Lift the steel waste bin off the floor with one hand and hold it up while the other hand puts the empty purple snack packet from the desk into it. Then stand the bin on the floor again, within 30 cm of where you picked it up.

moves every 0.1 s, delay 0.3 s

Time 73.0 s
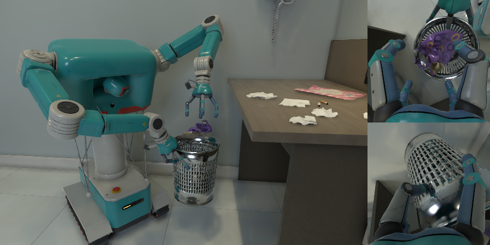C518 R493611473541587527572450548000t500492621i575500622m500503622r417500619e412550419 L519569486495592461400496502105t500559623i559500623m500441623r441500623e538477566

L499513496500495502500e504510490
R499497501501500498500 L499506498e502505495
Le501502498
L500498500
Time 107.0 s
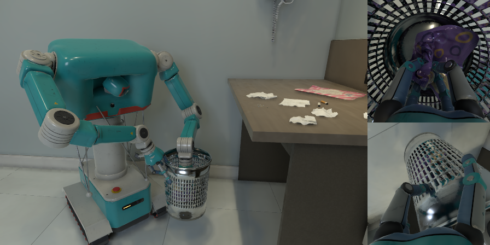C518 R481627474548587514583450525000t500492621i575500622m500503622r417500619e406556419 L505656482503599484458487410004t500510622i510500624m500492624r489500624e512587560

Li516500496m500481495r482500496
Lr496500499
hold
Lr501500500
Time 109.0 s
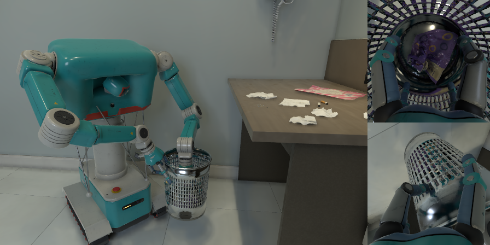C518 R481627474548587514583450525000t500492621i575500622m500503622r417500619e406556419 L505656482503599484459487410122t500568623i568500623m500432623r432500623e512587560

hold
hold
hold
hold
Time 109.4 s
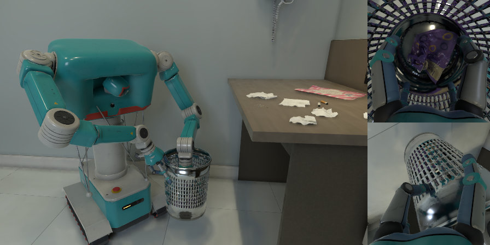C518 R481627474548587514583450525000t500492621i575500622m500503622r417500619e406556419 L505656482503599484459487410122t500568623i568500623m500432623r432500623e512587560

hold
hold
hold
hold
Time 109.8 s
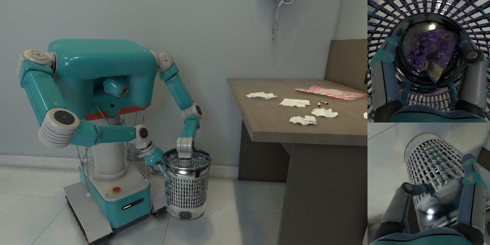C518 R481627474548587514583450525000t500492621i575500622m500503622r417500619e406556419 L505656482503599484459487410122t500568623i568500623m500432623r432500623e512587560

hold
hold
hold
hold
hold
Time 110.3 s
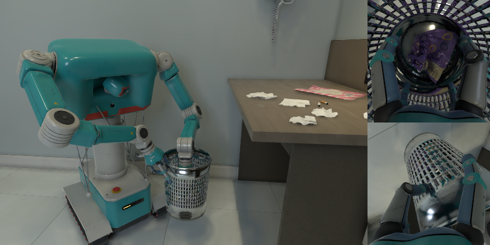C518 R481627474548587514583450525000t500492621i575500622m500503622r417500619e406556419 L505656482503599484459487410122t500568623i568500623m500432623r432500623e512587560

hold
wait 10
R500502500 L500486500
R500507500 L500472500
R499511501 L500462500e507496503
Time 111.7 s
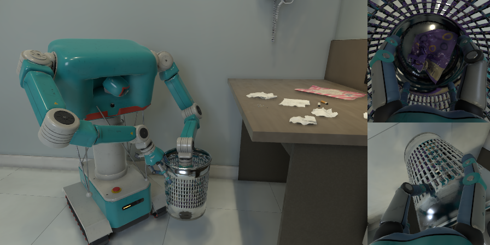C518 R481627474548587514583450525000t500492621i575500622m500503622r417500619e406556419 L505656482503599484459487410122t500568623i568500623m500432623r432500623e512587560

R499512501 L500457501e508495502
R499513501 L500454501e510493499
R500513500 L500454501e511493496
R499513500 L500454501e513492494
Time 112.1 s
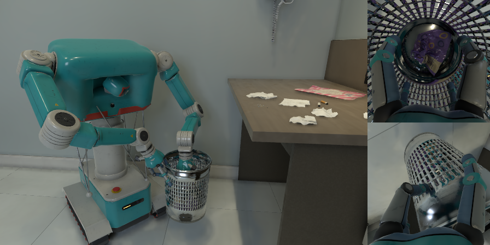C518 R481630474548587514583450525000t500492621i575500622m500503622r417500619e406558420 L505646482503599484459487410122t500568623i568500623m500432623r432500623e514585561

R499513500 L501454502500500499500e521484494
R500512501 L502455504496500498500e521482500
R500513501 L504457508493500498500e516487510
R499514500 L505463511490500498500
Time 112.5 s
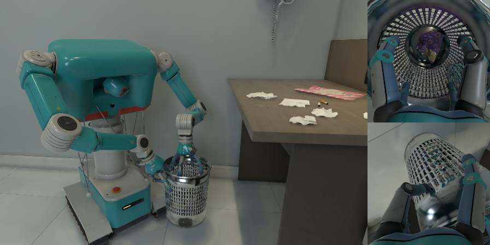C518 R481637474547587514583450525000t500492621i575500622m500503622r417500619e406562422 L505627482503599484459487410122t500568623i568500623m500432623r432500623e519582560

R500513500 L506466511488500497500
R500512501 L505471510489500497500
R500513500 L505475509490500498500
R499513499 L504480507492500498500
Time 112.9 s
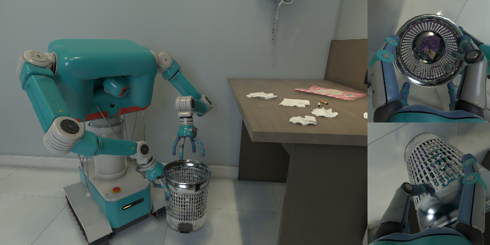C518 R481644474547587514583450525000t500492621i575500622m500503622r417500619e405565426 L507608485506596474458479412122t500568623i568500623m500432623r432500623e526576564

R499513501 L502485505494500498500
R500513501 L501491503
R500513500 L501496502499500500500
R499513500
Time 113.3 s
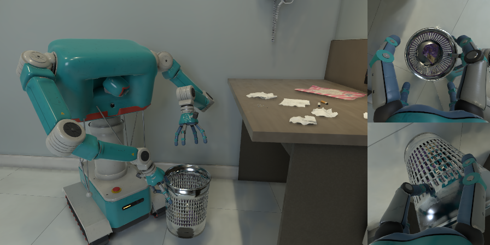C518 R481651474547587514583450525000t500492621i575500622m500503622r417500619e405569429 L509598488510591460457468416122t500568623i568500623m500432623r432500623e529572573

R499513500 L499499500
R500513500
R500513501
R500513500
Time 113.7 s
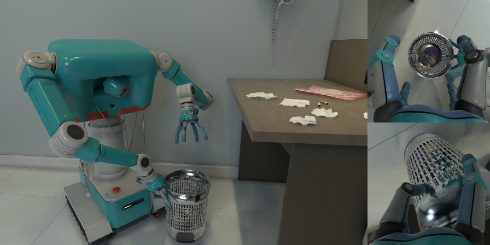C518 R481658474547587514583450525000t500492621i575500622m500503622r417500619e405572433 L510596489510590458457466417122t500568623i568500623m500432623r432500623e529572574

R500513500
R500512500
R500510500t500523483m500466464
R500507500
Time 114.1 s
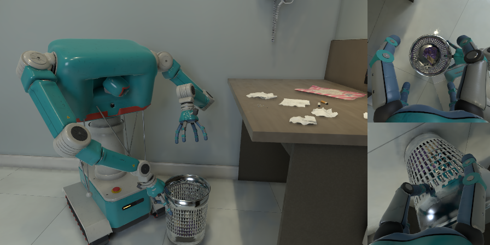C518 R481665474547587514583450525000t500492621i575500622m500503622r417500619e406574438 L509596488510590458457466417122t500568623i568500623m500432623r432500623e529572574

R500504500
R500501500
hold
hold
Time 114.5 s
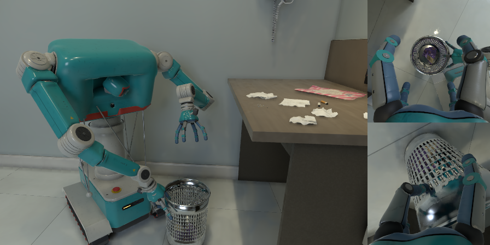C518 R481671474548587514583450525000t500492621i575500622m500503622r417500619e406576443 L509596488510590458457466417122t500568623i568500623m500432623r432500623e529572574

R500500500500500500500t500518488m500472475
Rt500506496m500489493r499500500
R500499500t500499500m500501500
Rt500498500m500502500
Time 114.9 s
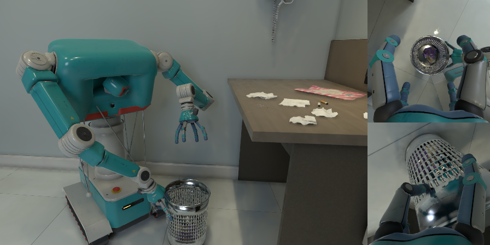C518 R481672474548587514583450525000t500492621i575500622m500503622r417500619e406577443 L509596488510590458457466417122t500568623i568500623m500432623r432500623e529572574

Rt500497500m500503500
Rt500496500m500504499r501500501
Rt500485501i510500495m500517500r494500496
Rt500476501i512500494m500525500r491500494
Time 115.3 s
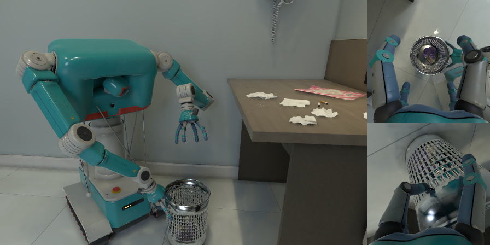C518 R481672474548587514583450525002t500490621i575500622m500505622r417500619e407577443 L509596488510590458457466417122t500568623i568500623m500432623r432500623e529572574

Rt500472501i515500491m500530501r491500493
Rt500472501i512500491m500531501r493500494
Rt500473501i508500493m500531501r494500495
Rt500472500i506500494m500530500
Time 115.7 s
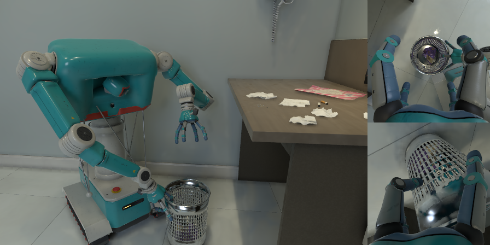C518 R481672474548587515583450525035t500472623i585500618m500521622r412500615e407577444 L509596488510590458457466417122t500568623i568500623m500432623r432500623e529572574

Rt500479501m500530500
Rt500487500
Rt500493499r497500497
Rt500495499i505500496r497500497
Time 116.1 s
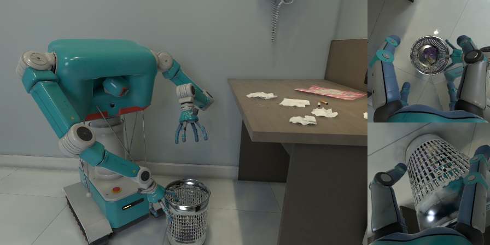C518 R481672474548587515583450525104t500439624i591500613m500556624r407500612e407577444 L509596488510590458457466417122t500568623i568500623m500432623r432500623e529572574

Rt500497499
hold
hold
hold
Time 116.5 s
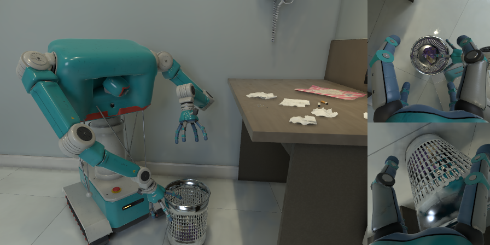C518 R481672474548587515583450525126t500428623i593500612m500573623r406500611e407577444 L509596488510590458457466417122t500568623i568500623m500432623r432500623e529572574

hold
R500498500
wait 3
R500498500
hold
R499497500
R499496501
R499490500
R498482499
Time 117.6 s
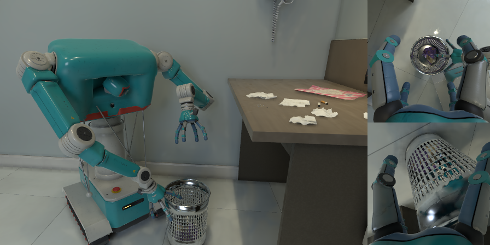C518 R481671474548587514583450525126t500427623i596500609m500573623r406500611e407577443 L509596488510590458457466417122t500568623i568500623m500432623r432500623e529572574

R496470499e495489475
R494461499
R493455498
R491451497
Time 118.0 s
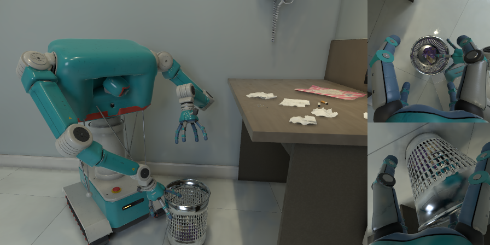C518 R481667474548587515583450525126t500427623i596500609m500573623r406500611e405576440 L509596488510590458457466417122t500568623i568500623m500432623r432500623e529572574

R487451496
R485452496e492477471
R485455496
R486460496
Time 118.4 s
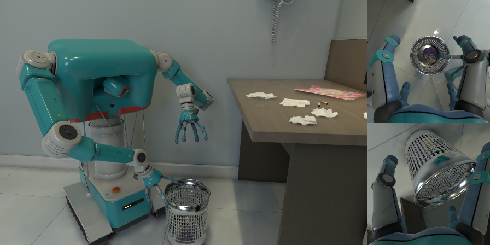C518 R477649473548587514583450525126t500427623i596500609m500573623r406500611e401569426 L509596488510590458457466417122t500568623i568500623m500432623r432500623e529572574

R489469497500500501500
R492477498
R496487499
hold
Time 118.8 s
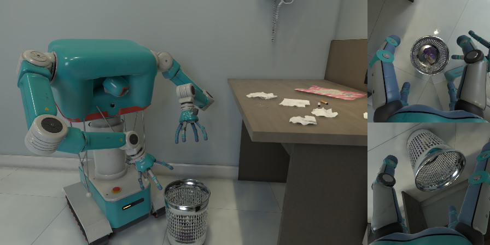C518 R471630471548586514583450525126t500427623i596500609m500573623r406500611e397560415 L509596488510590458457466417122t500568623i568500623m500432623r432500623e529572574

hold
hold
hold
hold
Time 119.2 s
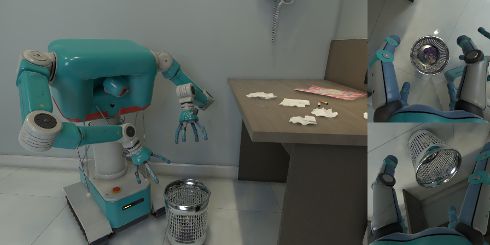C518 R469624470547587514583451525126t500427623i596500609m500573623r406500611e396557412 L509596488510590458457466417122t500568623i568500623m500432623r432500623e529572574

hold
hold
hold
hold
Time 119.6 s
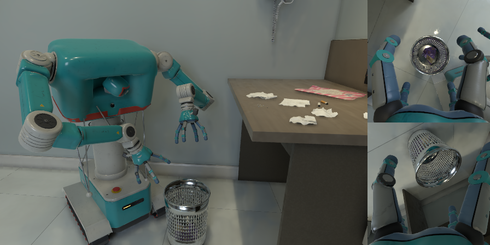C518 R469624470547587514583451525126t500427623i596500609m500573623r406500611e396557412 L509596488510590458457466417122t500568623i568500623m500432623r432500623e529572574

hold
hold
